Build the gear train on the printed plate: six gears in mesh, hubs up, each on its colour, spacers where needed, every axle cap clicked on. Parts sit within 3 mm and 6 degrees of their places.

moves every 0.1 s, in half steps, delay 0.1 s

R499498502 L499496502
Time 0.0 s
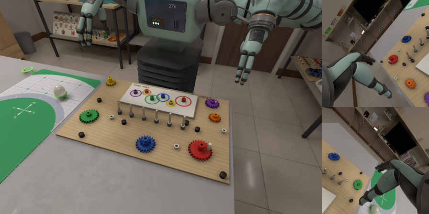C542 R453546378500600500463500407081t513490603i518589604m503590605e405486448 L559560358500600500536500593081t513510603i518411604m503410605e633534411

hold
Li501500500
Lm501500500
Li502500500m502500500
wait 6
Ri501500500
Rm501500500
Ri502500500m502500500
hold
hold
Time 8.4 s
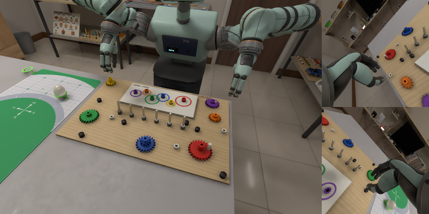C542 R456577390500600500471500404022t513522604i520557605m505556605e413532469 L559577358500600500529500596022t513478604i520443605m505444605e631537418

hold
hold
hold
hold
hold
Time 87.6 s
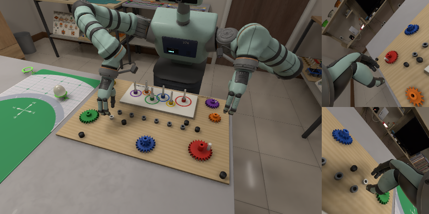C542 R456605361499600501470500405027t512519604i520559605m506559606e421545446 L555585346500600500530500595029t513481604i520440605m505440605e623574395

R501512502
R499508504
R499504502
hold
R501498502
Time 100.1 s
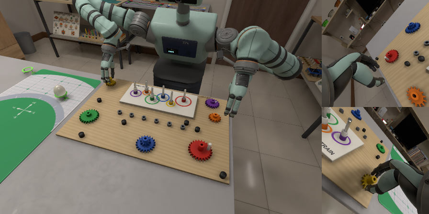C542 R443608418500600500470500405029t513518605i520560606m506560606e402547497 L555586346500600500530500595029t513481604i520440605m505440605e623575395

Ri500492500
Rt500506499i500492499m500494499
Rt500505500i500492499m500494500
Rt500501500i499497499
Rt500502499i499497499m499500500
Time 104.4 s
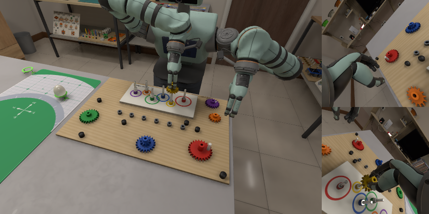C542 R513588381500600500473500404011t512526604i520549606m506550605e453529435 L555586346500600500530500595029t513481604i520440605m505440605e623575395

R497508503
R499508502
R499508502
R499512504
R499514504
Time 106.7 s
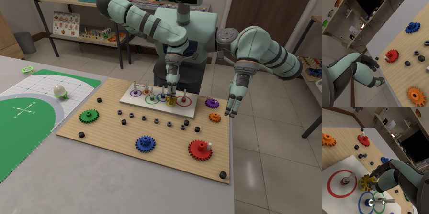C542 R513600381500600500477500403011t512526604i520549606m506550605e452534432 L555586346500600500530500595029t513481604i520440605m505440605e623575395

hold
R499498502
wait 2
Rt500505499i499497499m500498499
Rt499500500i500499500m500499500
Rt500499500i500501500m500501500
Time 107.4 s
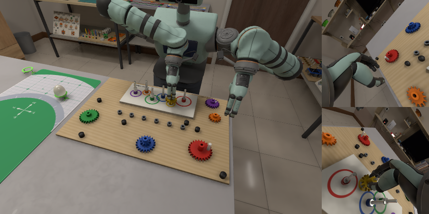C542 R513601381500600500477500403012t512526605i520549606m506551605e452535432 L555586346500600500530500595029t513481604i520440605m505440605e623575395

Rt500499500i500502500m500502500
Rt500498500i500502500m500503500
Rt500497500i500503500m500503500
Rt500492500i500511499m500508500
Rt501494500i499509499
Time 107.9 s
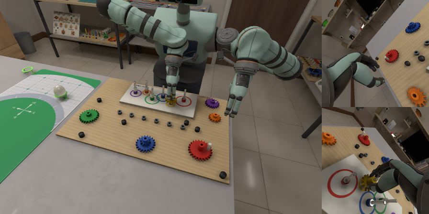C542 R513601381500600500477500403018t512522605i521552606m506554605e452535432 L555586346500600500530500595029t513481604i520440605m505440605e623575395

Rt501497500
hold
hold
hold
R496486501
R489468499499500498500
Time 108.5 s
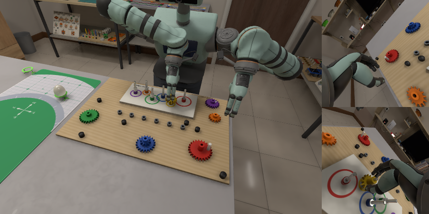C542 R513601381500600500477500403030t513518605i520561605m506560605e452535432 L555586346500600500530500595029t513481604i520440605m505440605e623575395

R465458494 L494490502
R432462489 L484480501
R407474481498502501500 L461482495
R398486478 L430494487
R395496476500504500500 L409504481
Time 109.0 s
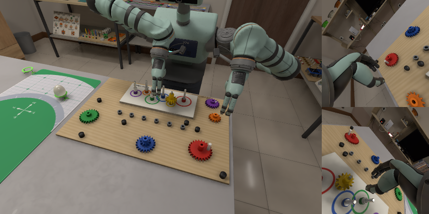C542 R497593377500600499476499403030t513518605i520561605m506560605e441532438 L549584345500600500530500596029t513481604i520440605m505440605e619574393

R396502478 L401510481
R398506478500502500500 L399514482
R398510478500504500500 L401518481e402522479
R398512478 L401520481
R398514478499504502500 L401520481
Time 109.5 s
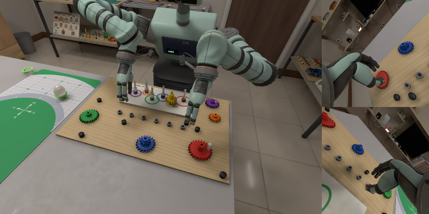C542 R468595370501600500473500404030t513518605i520561605m506560605e425538447 L522589339501600501530499595029t513481604i520440605m505440605e595576385

R398518478 L403522481
R400520479500502500500 L403526482
R406522479500502500500 L408528483
R415524481 L420528484497502503500
R438522487499502502500 L445526489
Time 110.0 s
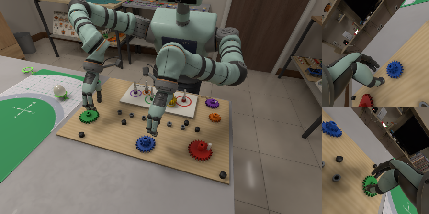C542 R441601364501600500471501404030t513518605i520561605m506560605e415545454 L495596334501600501530499595029t513481604i520440605m505440605e568576386

R469518494 L472522496
R492512500 L492516500
L502512501
L503508503
R502496501 L503504503500500500500
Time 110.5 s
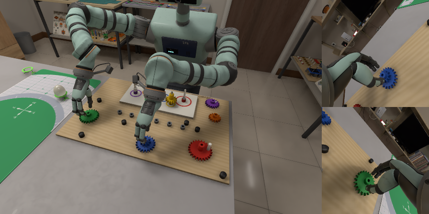C542 R434606363500600500470500404030t513518605i520561605m506560605e413549455 L489602332500600500530500595029t513481604i520440605m505440605e561578388

L503502503
hold
hold
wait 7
R504496501 L505496503
hold
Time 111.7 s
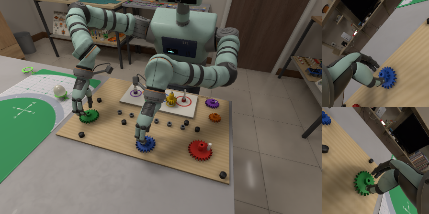C542 R434606363500600500470500404030t513518605i520561605m506560605e413549455 L489602332500600500530500595029t513481604i520440605m505440605e561579388

hold
hold
L505504503
L505512503
L504516501
L502514501
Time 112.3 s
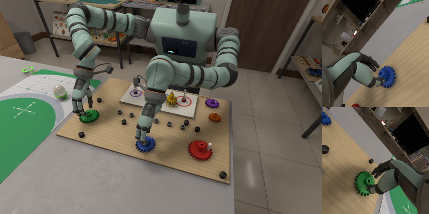C542 R434606363500600500470500404030t513518605i520561605m506560605e413549454 L490604332500600500530500595029t513481604i520440605m505440605e562580387

L503506503
L503502503
hold
hold
Lt500497500i500503500m500503500
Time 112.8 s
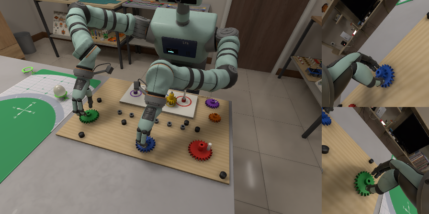C542 R434606363500600500470500404030t513518605i520561605m506560605e413549454 L490607332500600500530500595029t513481604i520440605m505440605e562582387

Lt500495500i500505500m500505500
Lm500505500
Lt500496500i500505500m500505500
Lt500496500i500505500m500505500
Lt500496500i500505500m500505500
Lt500496500i500505500m500506500
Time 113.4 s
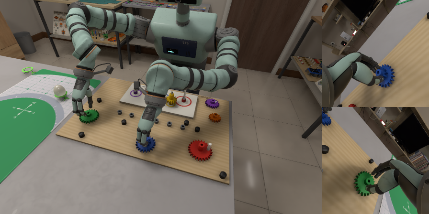C542 R434606363500600500470500404030t513518605i520561605m506560605e413549454 L490607332500600500530500595017t513475604i520446605m505447606e562582387

Lt500501500i499500500m500506500
Lt500497499i499502499m500502499
Lt501491497i499504498m500503497
Lt501488496i500505498
Lt501489497m500503498
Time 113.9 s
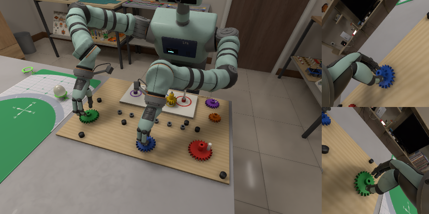C542 R434606363500600500470500404030t513518605i520561605m506560605e413549454 L490607332500600500530500595013t513475605i520448605m505451605e562582387

Li499505499
Lt500491498
hold
hold
hold
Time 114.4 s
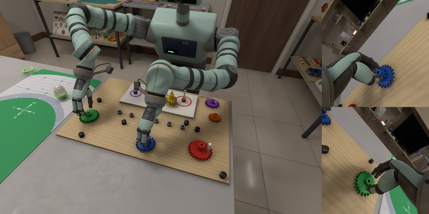C542 R434606363500600500470500404030t513518605i520561605m506560605e413549454 L490607332500600500530500595011t513473604i520448605m505450605e562582387

L505474509
L506450519
L510440543501504502500
L517440566500506500500
L522446581500506500500t502490497i499506498m500505498
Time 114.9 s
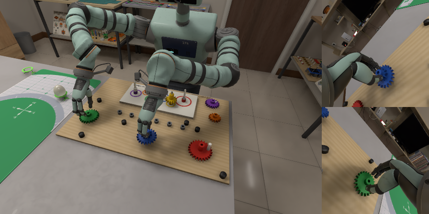C542 R434606363500600500470500404030t513518605i520561605m506560605e413549454 L491599337500600500531500595011t512473604i520448605m505450605e564579387

L524454589502506499500t502489496i499507498
L525464593502508499500t502487496m500506498e536482494
L524468595502508499500
L524474597504508499500
L524478597504508499500m499506497
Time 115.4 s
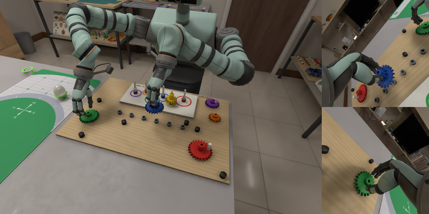C542 R434606363500600500470500404030t513518605i520561605m506560605e413549454 L497588360499600499538502593011t513472604i520448606m506450605e575575384

L525480599504506499500
L524486597503506497500
L521492588e513468502
L517500572502504499500e505482503
L511508545e504500499
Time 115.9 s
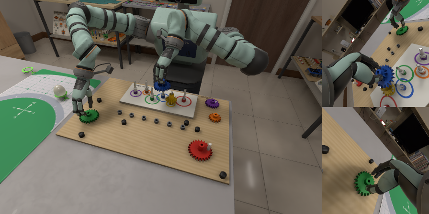C542 R434606363500600500470500404030t513518605i520561605m506560605e413549454 L504584385499600499543501590010t513472604i521448606m505450605e582563385

L506510521
L502506508
L501498504502500499500
hold
hold
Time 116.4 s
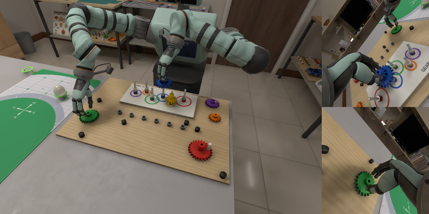C542 R434606363500600500470500404030t513518605i520561605m506560605e413549454 L505587391500600500544500590010t513472604i521448606m505450605e582562385

hold
Li498508497m500505498
hold
hold
L502498499500496500500
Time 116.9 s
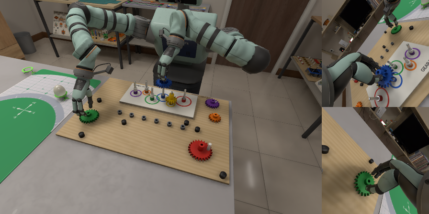C542 R434606363500600500470500404030t513518605i520561605m506560605e413549454 L505587391500600500544500590010t513472604i520448605m505450605e582562385

L500502500500492500500
L501506502
L501508502
L502508501
L502510501
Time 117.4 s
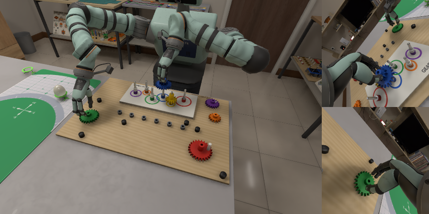C542 R434606363500600500470500404030t513518605i520561605m506560605e413549454 L505589391500600500541500591010t513472604i520448605m505450605e582562385

L503512503
L503514503
L503512503
L503508503
hold
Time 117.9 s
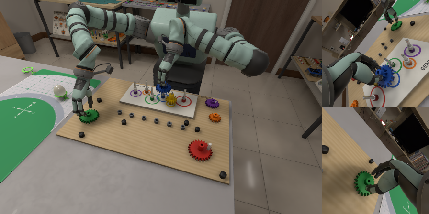C542 R434606363500600500470500404030t513518605i520561605m506560605e413549454 L505593391500600500541500591010t513472604i520448605m505450605e582565384

hold
L501496502
hold
hold
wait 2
L502504501498500501500
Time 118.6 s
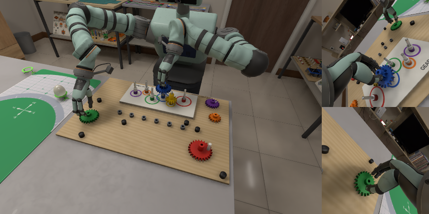C542 R434606363500600500470500404030t513518605i520561605m506560605e413549454 L505593391500600500541500591010t513472604i520448605m505450605e582566384

L502510501
L501514502
L501514502
L502512501
L503508503
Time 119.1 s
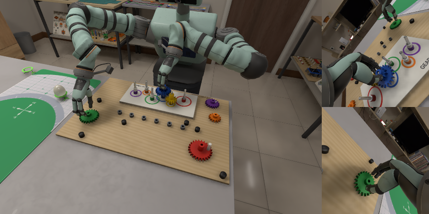C542 R434606363500600500470500404030t513518605i520561605m506560605e413549454 L505597391500600500541500591010t513472604i520448605m505450605e582568384

L503506503e498522499
L501506502
L501506502
hold
hold
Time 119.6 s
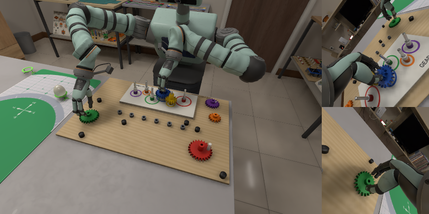C542 R434606363500600500470500404030t513518605i520561605m506560605e413549454 L505600391500600500541500591010t513472604i520448605m505450605e582571384

L502498501
hold
hold
Lt501491497i499506498m500504498
Lt500497499i500502499m500501499
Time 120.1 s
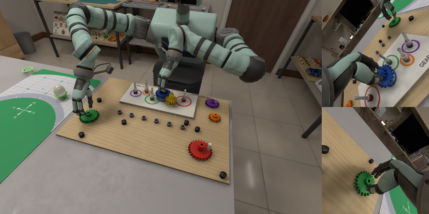C542 R434606363500600500470500404030t513518605i520561605m506560605e413549454 L505600391500600500541501591010t513472604i520448605m505450605e582571384

Lt500501500i500499500m500499500
Lt500501500i500498500m500498500
Lt500502500i500498500m500498500
Lt500502500i500498500m500497500
Lt500506500i500494500m500493500
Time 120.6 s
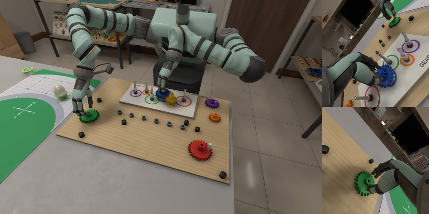C542 R434606363500600500470500404030t513518605i520561605m506560605e413549454 L505600391500600500541500591015t512475604i520446605m505448605e582571384

Lt500507500i500494500m500492500
Lt500505500
hold
L501492502
L502474499
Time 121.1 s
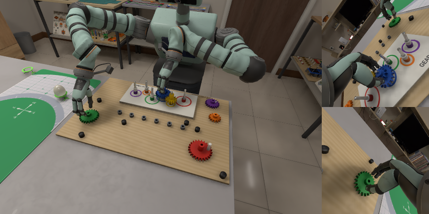C542 R434606363500600500470500404030t513518605i520561605m506560605e413549454 L505600391500600500541500591028t512481604i520440605m505440605e582571384

L506454492
L517444472500498500500
L527444448500496500500
L537460429e534520501
L542478417500496500500e535540500
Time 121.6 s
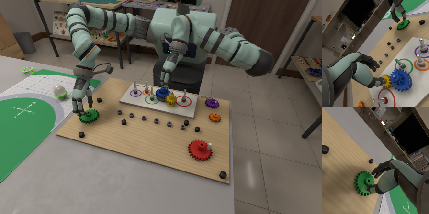C542 R434606363500600500470500404030t513518605i520561605m506560605e413549454 L509588382500600500539500592029t512481604i520440605m505440605e586565384

L543494412500494500500e532544501
L543502412e528544502
L544508414498494499500e521546502
L544514414
L543518412498494501500
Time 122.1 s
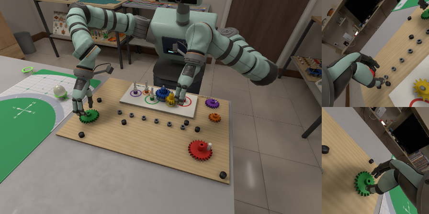C542 R434606363500600500470500404030t513518605i520561605m506560605e413549454 L520588357500600501535499594029t512481604i520440605m505440605e595575385

L542520415498494501500
L542524417498494501500
L541528419
L535532427498496499500
L527532442
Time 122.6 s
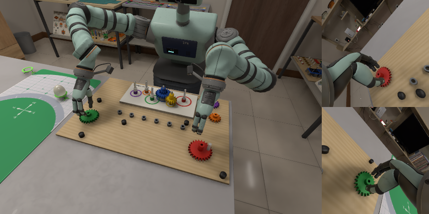C542 R434606363500600500470500404030t513518605i520561605m506560605e413549454 L531595334500600501531499595029t512481604i520440605m505440605e598583386

L517524466
L507516488
L502508499
hold
hold
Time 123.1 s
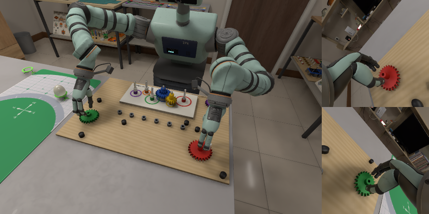C542 R434606363500600500470500404030t513518605i520561605m506560605e413549454 L534601327500600501530499595029t512481604i520440605m505440605e598587386

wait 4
L499496502
hold
hold
hold
R503504503
R503512503
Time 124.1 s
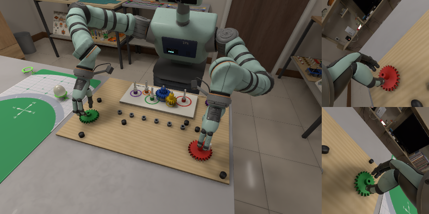C542 R434606363500600500470500404030t513518605i520561605m506560605e413549454 L534601327501600500530499595029t512481604i520440605m505440605e598587386

R503514503
R501512504
R501508502
R501504502
hold
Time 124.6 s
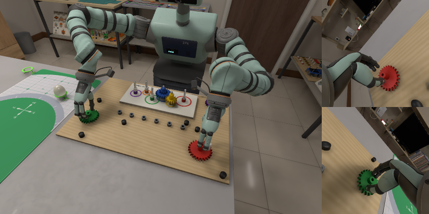C542 R435609363500600500470500404030t513518605i520561605m506560605e413550454 L534601327501600500530499595029t512481604i520440605m505440605e598587386

hold
Rt500504500i500498500m500497500
Rt500507500i500495500m500495500
Rm500494500
Rt500506500i500495500m500494500
Rt500505500i500495500m500494500
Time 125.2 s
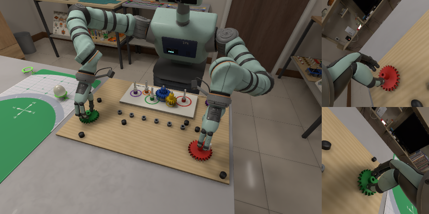C542 R435610363500600500470500404021t513523605i520557605m506556606e413550454 L534601327501600500530499595029t512481604i520440605m505440605e598587386

Rt500505500i500495500m500494500
Rt500505500i500495500m500499500
Rt500504499i500499500m500498499
Rt500509497i499497499m499496498
Rt501513495i499495498m499493497
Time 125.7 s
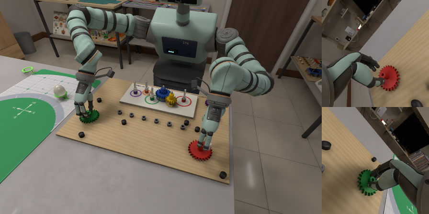C542 R435610363500600500470500404013t513527605i520553606m506552606e413550454 L534601327501600500530499595029t512481604i520440605m505440605e598587386

Rt501510496i499496498m499494497
Rt501510497i499494499m500493498
Ri499494498
Rm500494498
hold
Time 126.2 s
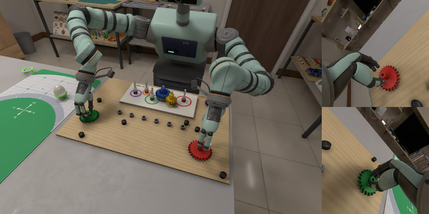C542 R435610363500600500470500404011t513528605i520552605m505551606e413550454 L534601327501600500530499595029t512481604i520440605m505440605e598587386

R503492503
R507474504t500511497i500496499
R517452508
R541440519
R565438529500498500500
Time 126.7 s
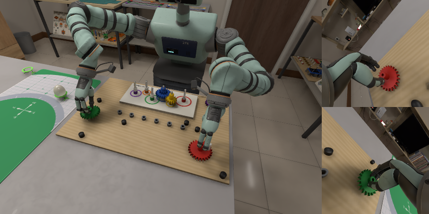C542 R437603364500600500470500404011t513528605i520552605m505551606e413548454 L534601327501600500530499595029t512481604i520440605m505440605e598587386

R579446535e521466494
R587458539502498499500t501513496i498494498m500494497e524466491
R591466540502498499500t501514495m500493497
R591470540t501515495
R591474542500498500500
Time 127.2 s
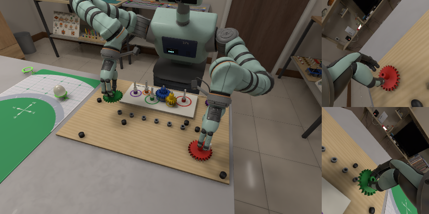C542 R460592373500600500472500404011t513528605i520552605m505551606e418539454 L534601327501600500530499595029t512481604i520440605m505440605e598587386

R593478541502496499500i499493498
R593482541502496499500
R591486542
R582492538
R570500532
